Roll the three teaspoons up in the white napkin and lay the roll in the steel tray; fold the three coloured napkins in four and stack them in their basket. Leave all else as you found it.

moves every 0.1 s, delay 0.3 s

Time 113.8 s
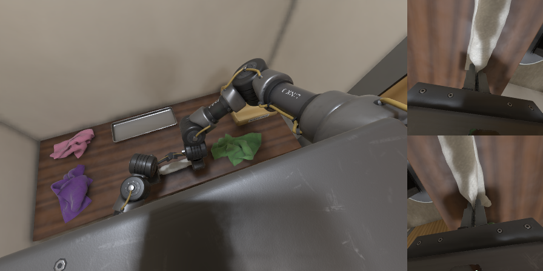C562 R494702319496599513468486594004e539600341 L451703304495599513532514406004e434647222

R504507489494500498500 L504506490494500498500
L502503495497500499500
L500501498
hold
hold
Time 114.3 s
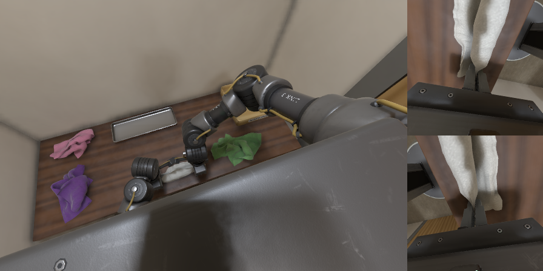C562 R496707312500600500467500595004e539603339 L453707297500600501532501405004e440647221

hold
hold
hold
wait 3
R500500500497500499500 L500500500498500499500e501500509
R500500499495500498500 L500500500495500498500e504499514
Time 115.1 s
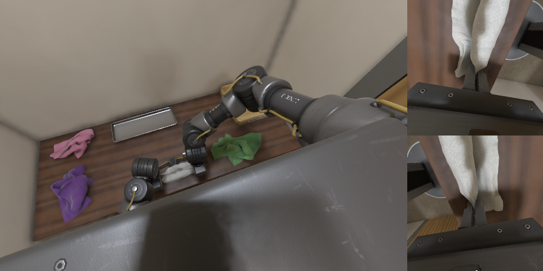C562 R496707312500600500467500595004e539603339 L453707297500600500532500405004e440647221

R500500500492500497500 L501500500492500498500
R500501501490500497500 L500500501489500497500
R500501501489500497500 L500500501488500496500
R500500500488500496500 L500500500488500496500
R500499500488500496500 L500500500489500496500
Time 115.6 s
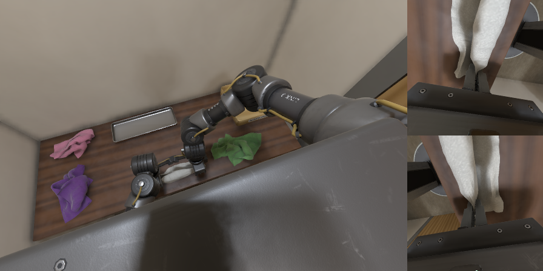C562 R496707312504599490468511594004e539602339 L453708297503599490532490406004e442647227

R500500500489500496500 L500500500489500496500
R500500500489500496500 L500499501489500496500
R500500500489500496500 L500499500488500497500
R501500500489500496500 L500499500488500496500
R500500500489500496500 L500500500488500496500
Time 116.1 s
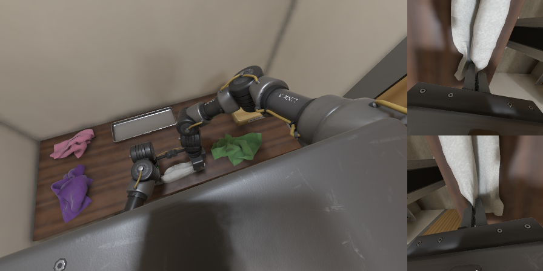C562 R496708312510595470469532590004e535602338 L453708298511595470531469410004e445645238

R500500500488500496500 L500500500489500496500
R500499500489500496500 L500499501493500498500
R500499500491500496500
R500499500494500497500
R500499500497500499500
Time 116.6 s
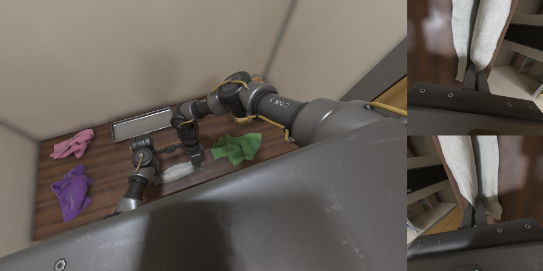C563 R496707312516586451472551581004e526604333 L453707298516587453528450418004e446642249

hold
R500500500 L500500500
hold
hold
R501499498501500500526 L500500498500500500526
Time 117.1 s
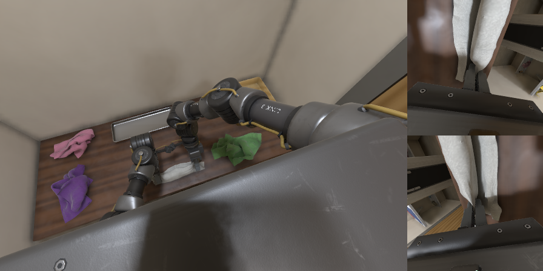C562 R496707312518582447473557578004e521604330 L453707298516587453528450418004e446642249

R502499497502500501500 L500499497
R502498496505499502500 L501497496501500500500
R502496497507499503500 L501495497502500500500
R500497501508500503500 L500495499503500501500
R498495504507501503500 L499495503504500502500
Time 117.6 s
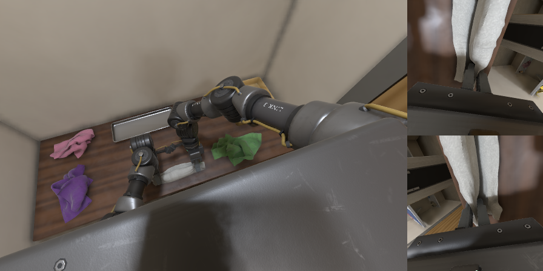C562 R497706311518584449472554580024e525604333 L454707297516587454528451418021e446642248

R497494506506500502500 L498494506505500502500
R497495506505500502500 L498495506504500501500
R498496505503500501500 L498497505503500501500
R499498505 L498498504
R499499503501500500500 L499499503
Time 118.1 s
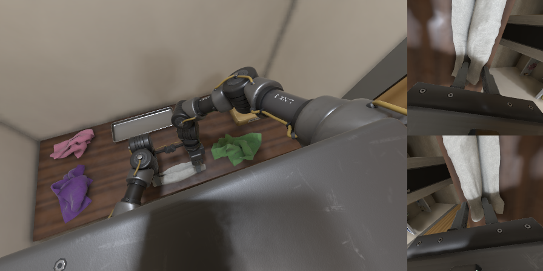C562 R496704313514591460470543585030e532601338 L453704298514590460529457414030e445643244

R499500501
hold
hold
hold
R500499501502500501540 L500499501503500501540
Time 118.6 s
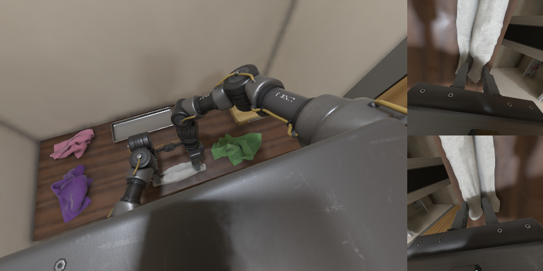C562 R495703314513591461470541586030e532600338 L453704300513591461530459414030e445643245

R499498503505500502500 L500498503506500502500
R497497504509500503500e507493507 L500497505509500503500
R496497504512500504500 L500497506512500504500
R497498505513500505500 L499498506513500504500
R498499505513500505500 L499500504513500504500
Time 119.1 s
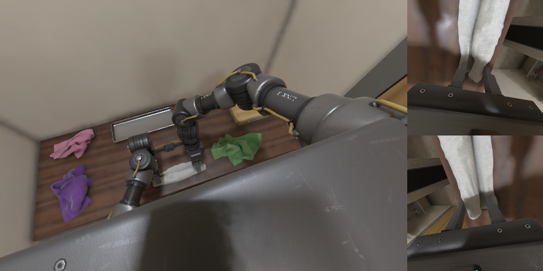C563 R495703315511594468469534589060e534599340 L452703301511594468531466411050e444644242

R498502504513500505500 L499502504513500504500
R498504503513500504500 L499504503513500504500
R499507503512500504500 L499506503512500504500
R499508503510500504500 L499509503511500504500
R499508505506500502500 L498509505
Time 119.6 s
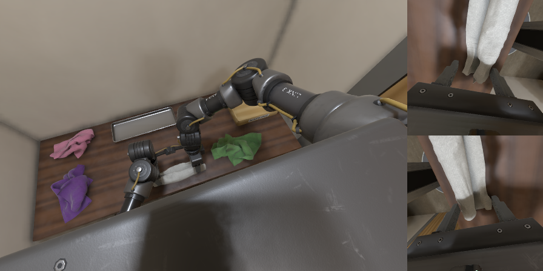C562 R493703318503599490467510594070e538599341 L452703303504599490532490406070e441646233

R498508507 L498508506
R496506509 L498505509501500500500
R497503510 L497503510
R496501510 L496501510
R497501510 L496500510
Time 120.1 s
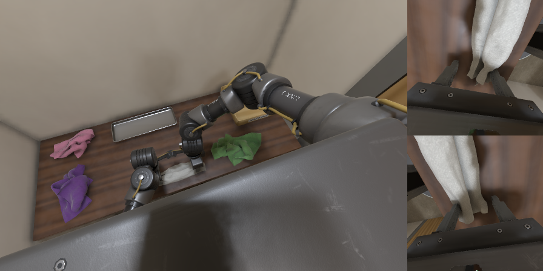C562 R493707321500600500467500594070e538601340 L451707306500600500532500405070e442646230

R496500509 L496500511
R497500510 L497500511
R496501510 L497501510
R496501511 L496501510
R496500511 L496500510
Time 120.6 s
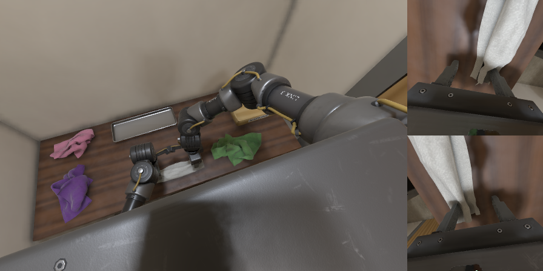C562 R491707326500600500467501594070e537600340 L449707312500600501533500405070e443645235

R497500510e496496501 L496500510
R497500508e496496501 L497500509
R498501506e497498500 L498501507
R499501503
hold
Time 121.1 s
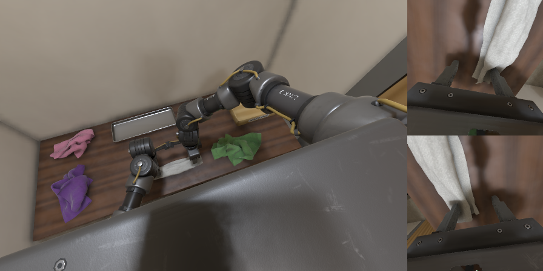C562 R489707331500600500467501594070e535599340 L448707317500600501532501405070e444644240

hold
R500498500 L499499499
R501497501 L498498500
R501496503501501500500 L498496501499500500500
R500495503 L498495502
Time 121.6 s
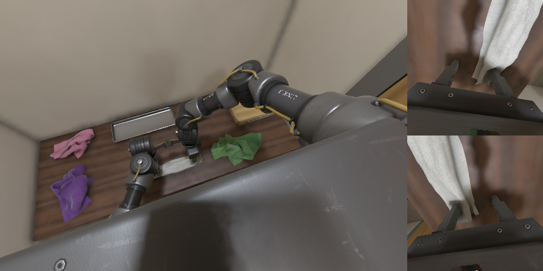C562 R489707331500600500467501594070e535599340 L447707317500600501533501405070e444644241

R499496504 L498496503
R498498505 L497498505
R498499506 L497499506
R497499506 L498500507
R498500507 L498500506
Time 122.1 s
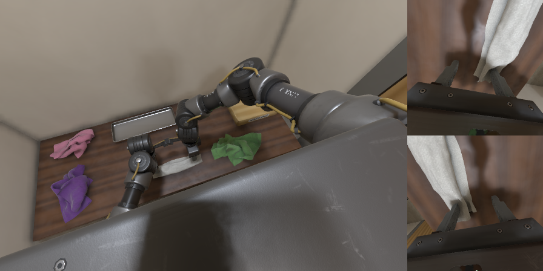C562 R489706333500600500468500595070e536597341 L446706318500600500532500405070e443644242

R498500507 L498499507
R498500506 L498499507
R497499506 L498500507
R498500506 L498500506
R498500507 L498500506
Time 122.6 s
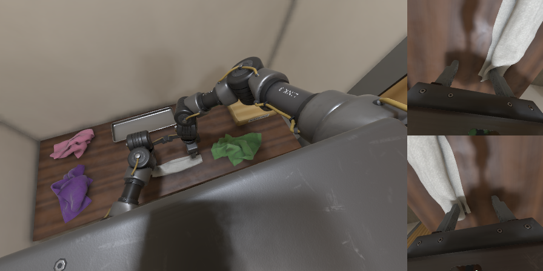C562 R488706336500600500468500595070e534597341 L445706322500600500533500405070e443643246

R498500506 L498501506
R498500506 L498501506
R498500505 L498500505
R499501504 L499500504
R499500502 L499500502
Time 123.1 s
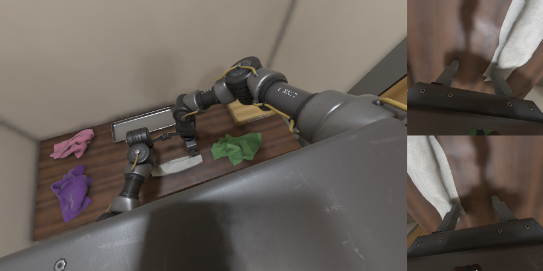C562 R486706340500600500468500595070e533597341 L444706325500600500533500405070e444642249

hold
hold
hold
R501492500 L502492499500500501493
R503482501 L504483497
R510472503500499501500 L511478495
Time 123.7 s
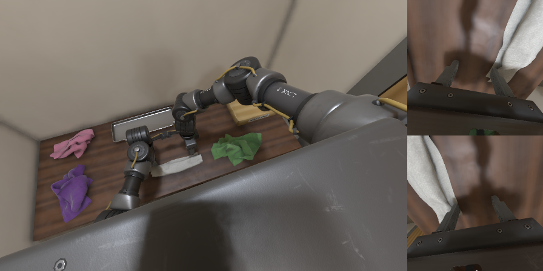C562 R486706341500600500468500595070e533597341 L443706326500600500532500405070e444642250

R519469504e524476519 L519478492
R527472507 L530483491500500500493
R535478509 L536489490
R539484511 L538495490500500500493
R540489511 L537498490
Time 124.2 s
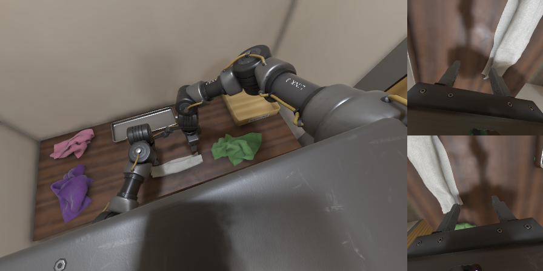C562 R491694342499600501467499594070e542587348 L449697324499600500532500405056e441642248

R541492511 L534501488499500499493
R540495510e536489505 L530504486
R533497508 L523506487500500500500
R524498506 L516506490
R513500503 L507503495
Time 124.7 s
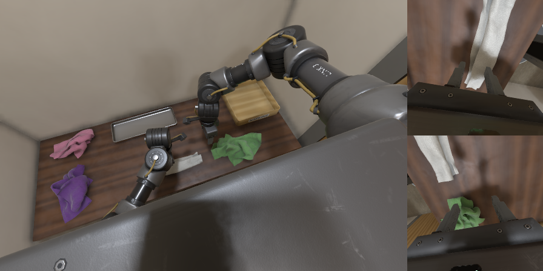C562 R511688347499600500467499594070e562581353 L467695318500600500533500405042e445643245

R504500501 L502501498
hold
hold
hold
L501501499
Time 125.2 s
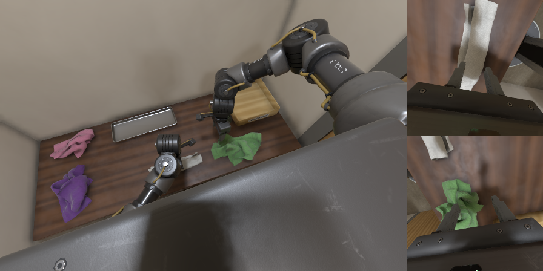C562 R520687350499600500467499594070e568580353 L473697315499600500532500405042e446643244

L501503497
L502506495500500499500
L501509494
L501510495
L501511498
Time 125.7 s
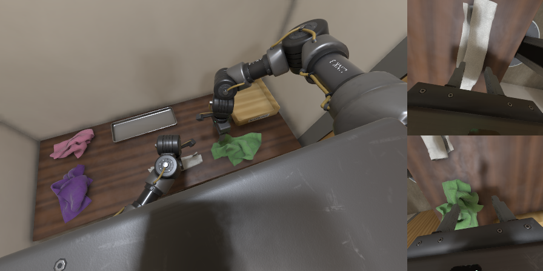C562 R520687350499600500467500594070e568580353 L473699314500600500532500405042e446644243

L501511499
L500511500
L499509500
L500507500
hold
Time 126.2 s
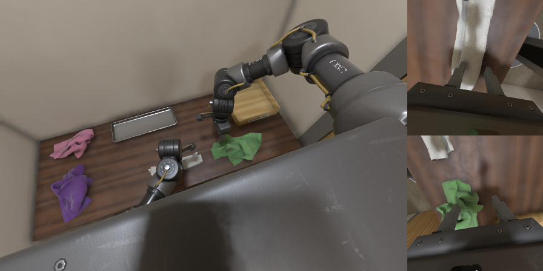C562 R520687350499600500467500594070e568580353 L474704312500600500532500405042e449644241

hold
L499502499500500500497
hold
hold
hold
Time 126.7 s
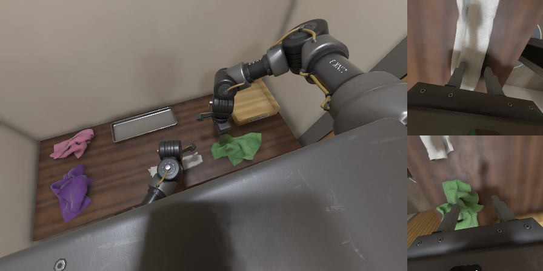C562 R520687350499600500467500594070e568580353 L474706313500600501532501405039e450644241

hold
hold
hold
hold
hold
Le496501497
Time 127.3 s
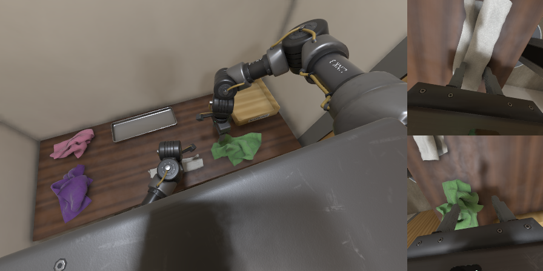C562 R520687350499600500467500594070e568580353 L474706313500600500532500405039e450644240

hold
L499500499500500500495
L500500501
L499500502500500500495
L499500503500500500495
L499500503499500500495
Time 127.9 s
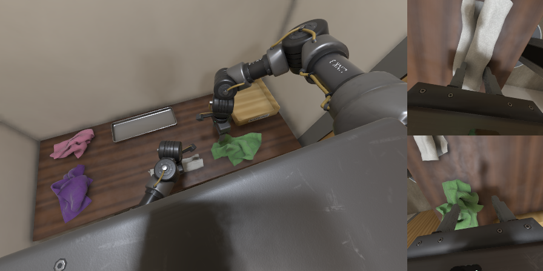C562 R520687350499600500467500594070e568580353 L474706313500600500532500405032e449644240

L499499504499500500495
L499499504500500500495
L499500503500500500495
L499500503500500500495
L499499503500500500495
